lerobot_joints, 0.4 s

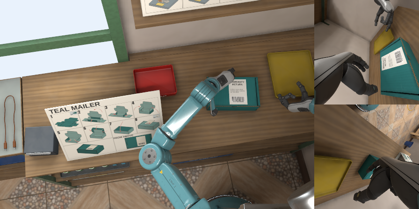R joints 64 39 -48 106 62 -65 -105, 617 -130 930, 90 15 -40, -38 70 -60, 49, tips 15 3 125, 15 90 125, 6 44 74. L joints 76 39 -52 93 65 -59 -17, 646 155 963, 37 0 -93, -53 82 -21, 56, tips 15 -11 125, 21 -83 125, 4 -83 126. Torso joints 230. Base. Camera 145 400 2196, 31 1 -95, 1 -100 0
{"right_j1.pos": 63.9, "right_j2.pos": 38.6, "right_j3.pos": -48.1, "right_j4.pos": 105.5, "right_j5.pos": 62.3, "right_j6.pos": -64.7, "right_j7.pos": -105.1, "right_grip.pos": 51, "right_thumb_x.pos": 15.2, "right_thumb_y.pos": 3.5, "right_thumb_z.pos": 124.7, "right_index_x.pos": 15.1, "right_index_y.pos": 90.3, "right_index_z.pos": 125.5, "right_middle_x.pos": 6.4, "right_middle_y.pos": 43.8, "right_middle_z.pos": 74.3, "left_j1.pos": 75.8, "left_j2.pos": 39.1, "left_j3.pos": -52.3, "left_j4.pos": 93.4, "left_j5.pos": 65.4, "left_j6.pos": -59.1, "left_j7.pos": -17.0, "left_grip.pos": 59, "left_thumb_x.pos": 14.6, "left_thumb_y.pos": -11.3, "left_thumb_z.pos": 124.6, "left_index_x.pos": 21.0, "left_index_y.pos": -82.8, "left_index_z.pos": 125.4, "left_middle_x.pos": 3.9, "left_middle_y.pos": -82.6, "left_middle_z.pos": 125.5, "t1.pos": 229.7, "forward.pos": 0.0, "left.pos": 0.0, "turn_left.pos": 0.0}

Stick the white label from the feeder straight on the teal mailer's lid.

{"done": true}
